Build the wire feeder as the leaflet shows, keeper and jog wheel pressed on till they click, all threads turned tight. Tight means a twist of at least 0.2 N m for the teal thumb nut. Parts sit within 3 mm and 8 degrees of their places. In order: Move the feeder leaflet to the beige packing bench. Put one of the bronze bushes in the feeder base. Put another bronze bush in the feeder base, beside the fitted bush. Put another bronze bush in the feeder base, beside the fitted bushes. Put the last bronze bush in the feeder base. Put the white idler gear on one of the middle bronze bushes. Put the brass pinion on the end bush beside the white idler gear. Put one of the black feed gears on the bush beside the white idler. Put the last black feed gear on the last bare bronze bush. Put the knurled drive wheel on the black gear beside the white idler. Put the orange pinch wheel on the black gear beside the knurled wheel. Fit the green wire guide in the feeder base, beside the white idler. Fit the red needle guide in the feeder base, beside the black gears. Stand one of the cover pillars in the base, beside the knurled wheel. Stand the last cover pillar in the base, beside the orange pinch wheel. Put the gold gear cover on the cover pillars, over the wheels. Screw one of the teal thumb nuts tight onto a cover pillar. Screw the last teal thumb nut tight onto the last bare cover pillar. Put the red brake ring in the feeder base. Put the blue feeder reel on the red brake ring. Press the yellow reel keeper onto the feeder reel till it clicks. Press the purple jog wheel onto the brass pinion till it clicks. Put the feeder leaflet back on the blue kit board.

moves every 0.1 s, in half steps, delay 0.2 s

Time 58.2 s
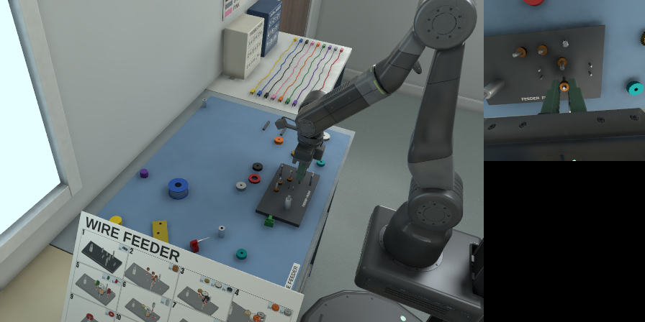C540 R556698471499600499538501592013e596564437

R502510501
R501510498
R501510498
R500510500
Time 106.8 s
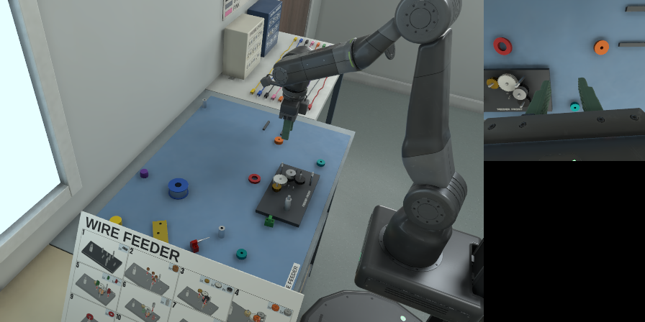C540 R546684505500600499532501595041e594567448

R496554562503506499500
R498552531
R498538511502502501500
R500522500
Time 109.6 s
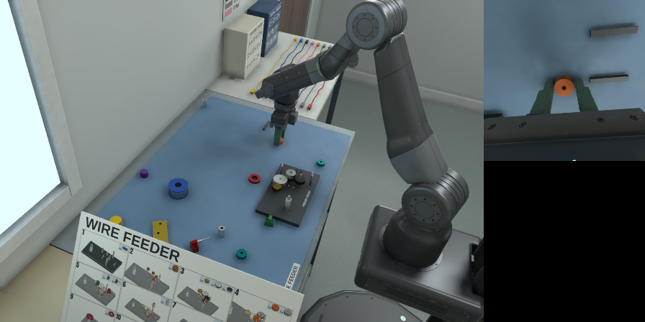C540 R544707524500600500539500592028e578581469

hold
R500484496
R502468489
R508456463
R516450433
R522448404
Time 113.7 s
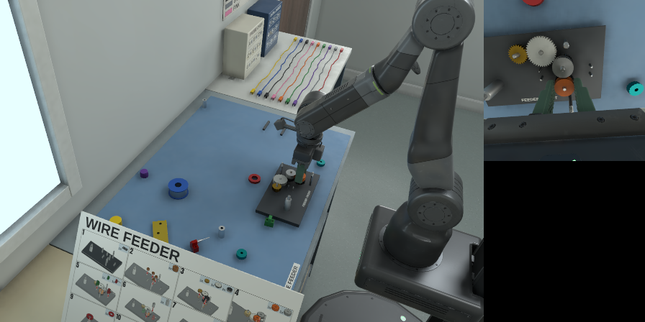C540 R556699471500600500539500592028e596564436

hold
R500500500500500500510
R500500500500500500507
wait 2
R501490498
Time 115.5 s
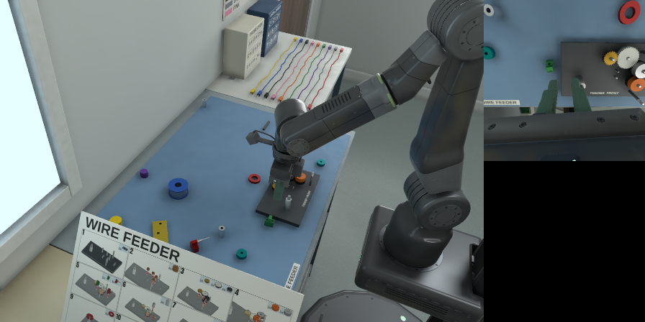C540 R534688435500600501528499596021e597563422

R498538492
R501520498
R502508501500498500500
hold
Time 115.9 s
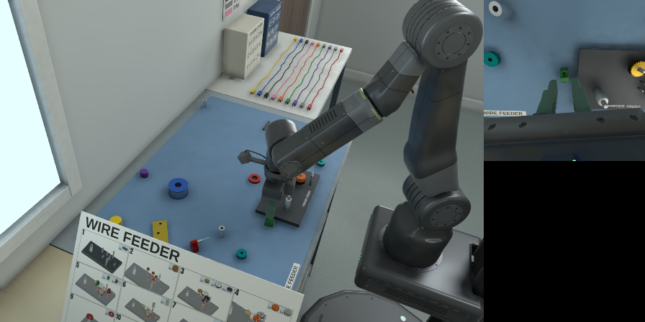C540 R532696432500600500527500596021e590565421

hold
hold
R500504500
R500512500
R502522501
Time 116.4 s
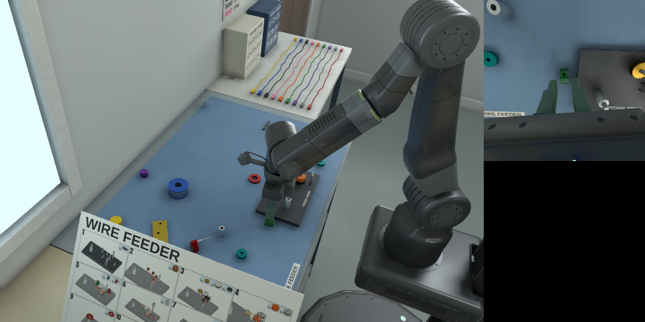C540 R532697432500600500527500596021e589566421

R502526501
R502524501
R502518501
hold
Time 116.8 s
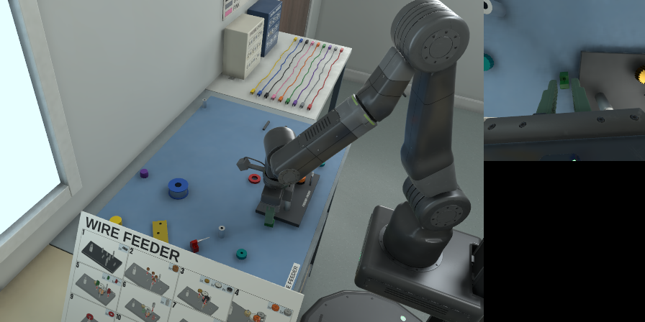C540 R532702432500600500527500596021e585567420

hold
R503498499500502500485
hold
hold
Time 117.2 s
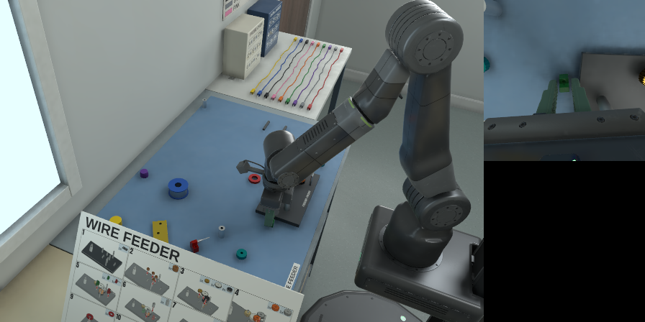C540 R532704432500600500527500596021e582568420

hold
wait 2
R502486501
R502468501
R505442507
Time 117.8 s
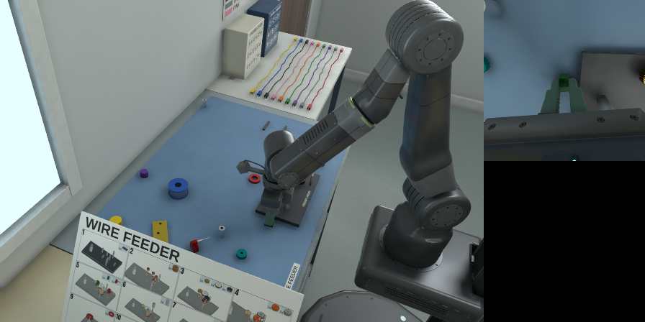C540 R532704432500600500527500596013e583568420

R510422518500502500500
R524416542500506500500
R539424569500508500500
R550450592500510500500
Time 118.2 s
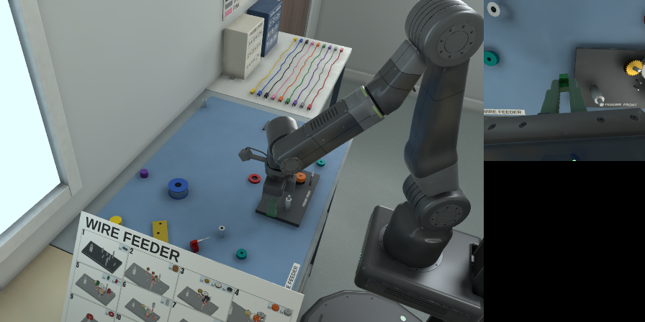C540 R533692434500600500528500596013e593564422

R554482601501510498500
R549516594501510498500
R541538577503508499500
R527552548503504499500
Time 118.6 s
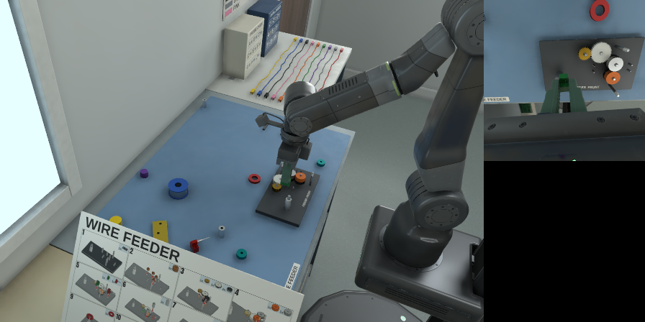C540 R544682454500600499535501594013e606561428

R514556524
R505544507
R502528501
R503514499
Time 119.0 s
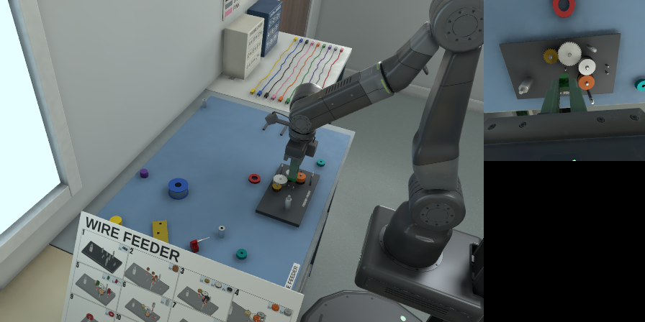C540 R548691463500600500538500593013e600562432

hold
R502500501500502500500
R500498500
hold
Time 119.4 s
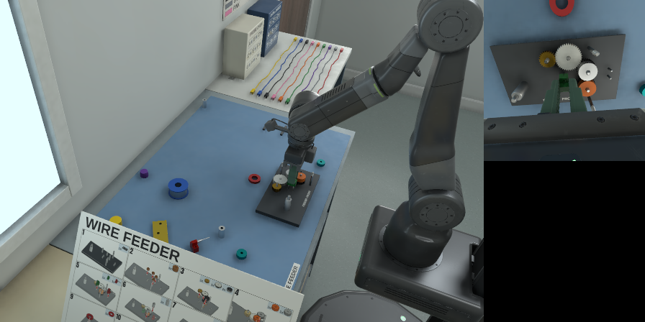C540 R549695464500600500538500593013e597563433

hold
R501502498
R501504498
R501506498
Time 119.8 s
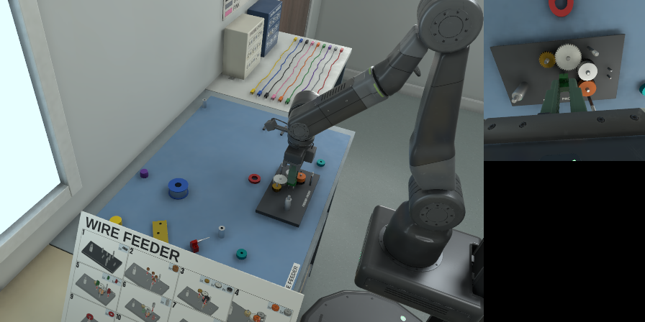C540 R549695464500600500539500592013e597563433

R503508499
R502510501
R500510500
R500510500
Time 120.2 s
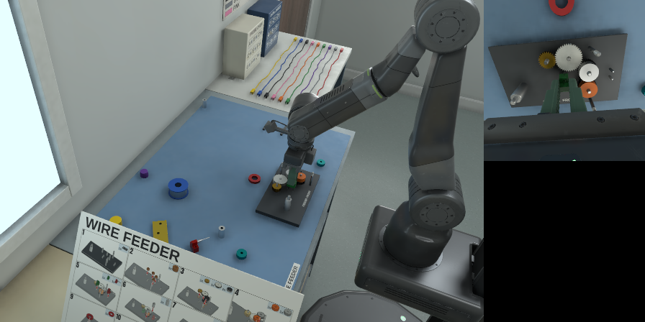C540 R549696463500600500539500592013e595564433

R501510498
R501510498
R500510500
R500506500
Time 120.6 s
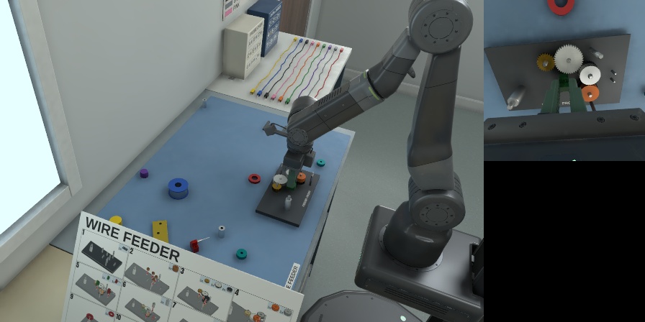C540 R549699463501600500539500592013e593565434

hold
hold
R501500498500498500510
R501500498500498500507
hold
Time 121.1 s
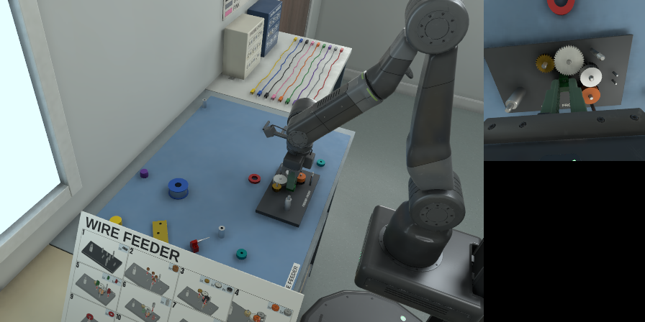C540 R549700463500600500539500592013e592565434

hold
hold
hold
R502490501
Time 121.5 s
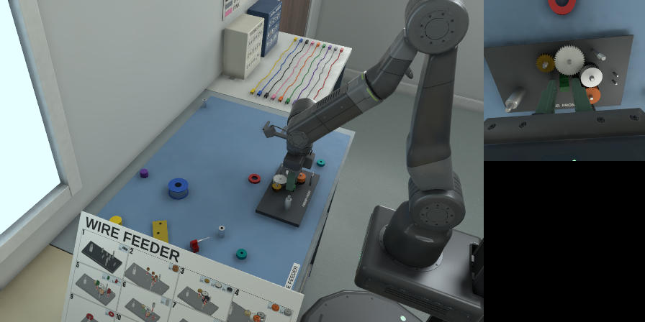C540 R549700463501600500538500593020e592565434

R502472501
R485460486500496500500
R458456461500488500500
R430464441500478500500
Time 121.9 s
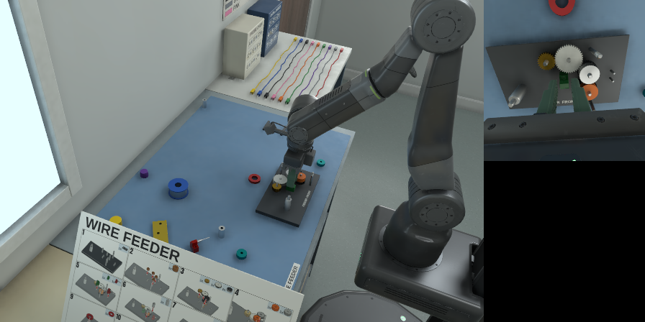C540 R548696463500600500538500593020e594564433

R415474427500468500500
R407486420500462500516
R406494419499460502500
R406498422497456501500
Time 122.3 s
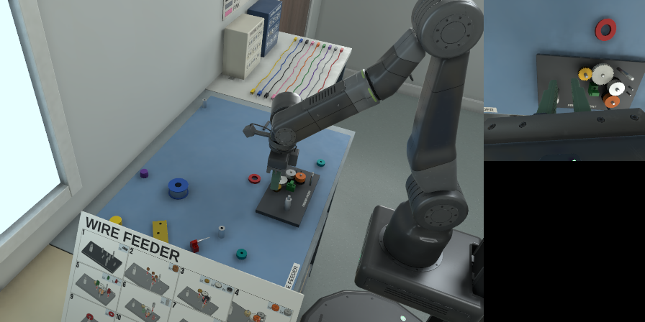C540 R533689450501600501520499598020e594564428

R408500423497454501500
R407504420499456502500
R407506420499456502500
R410508424500460500500
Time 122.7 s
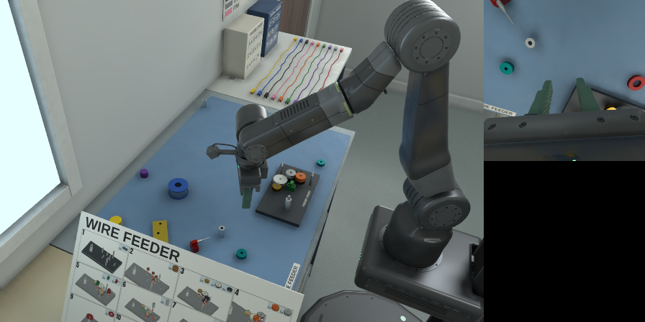C540 R510689431500600500483500599036e579570420

R412512428500464500500
R424516435499470502500
R439520446499478502500
R458522464499488502500
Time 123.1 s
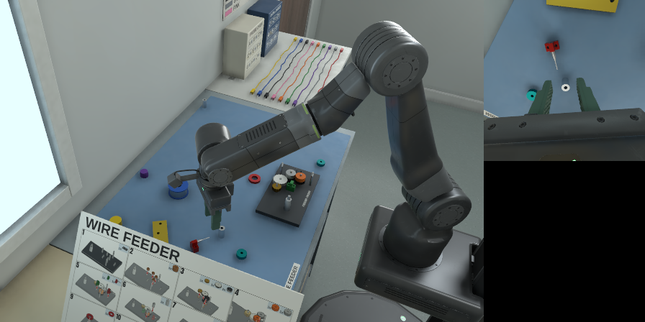C540 R493692416501600501459500591036e568576414

R478522482499494502500
R492516493499496502500
hold
hold
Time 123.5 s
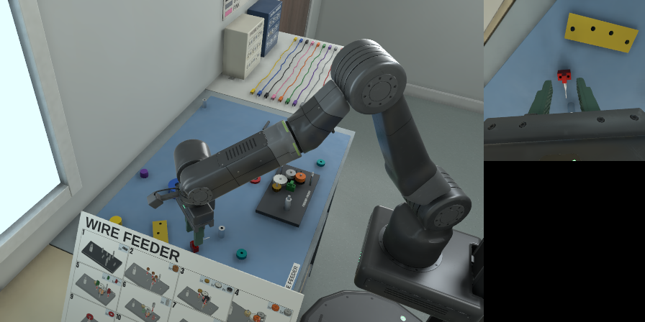C540 R485697409500600500451500587036e560583409

hold
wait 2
R503496502
hold
R503498502
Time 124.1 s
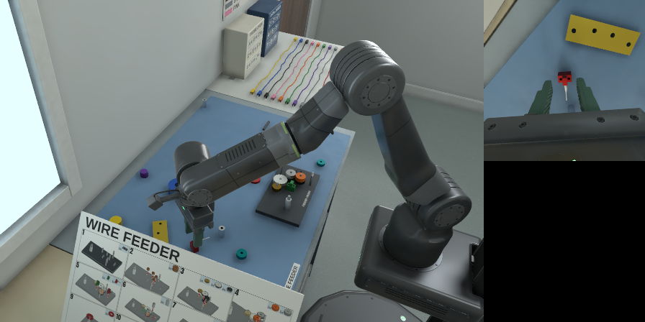C540 R485697409500600500451500587036e559583409

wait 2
R503502502
R503508502
R503518502
R503526502
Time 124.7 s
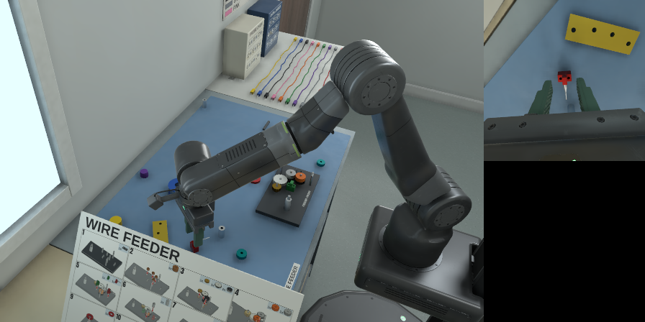C540 R485697409500600500451500587036e560583409

R503530502
R503530502
R502524501
R502514501
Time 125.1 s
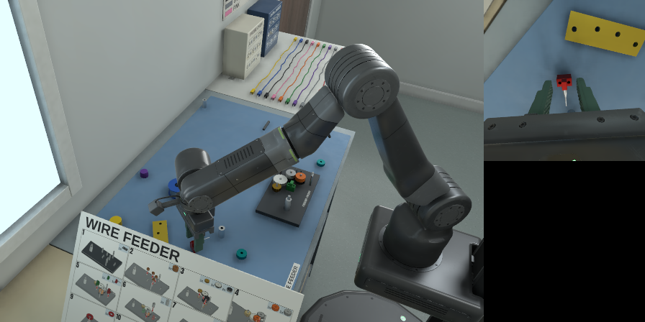C540 R485703410500600500451500587036e557585409

R502506501
hold
hold
R502498501500500500476
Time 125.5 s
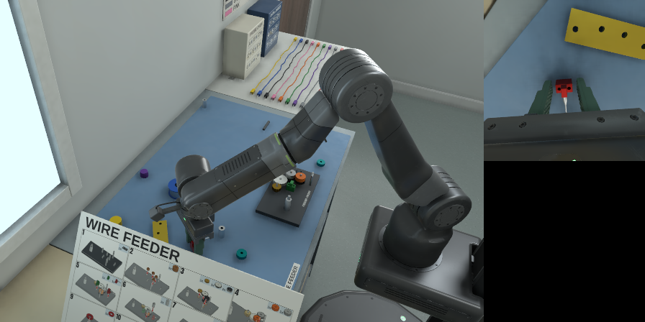C540 R485707410500600500451500587036e555587408

hold
hold
hold
hold
hold
